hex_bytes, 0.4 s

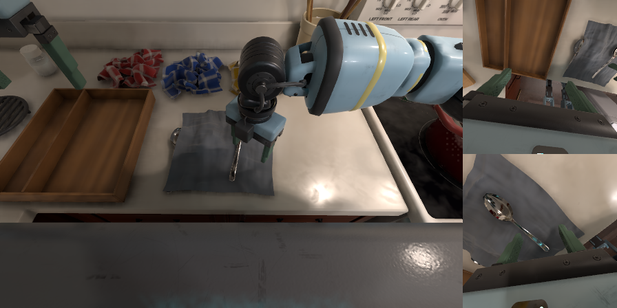R 46 395 271, 0 100 0, 78 0 -62, 73. L -298 197 264, -1 100 -1, 100 1 0, 110. Base. Head 0 57. Camera 1361, 0 84 54, 100 0 0

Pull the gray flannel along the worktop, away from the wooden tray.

8D28677F68067FAB1B388800800800800800800000800800800800800
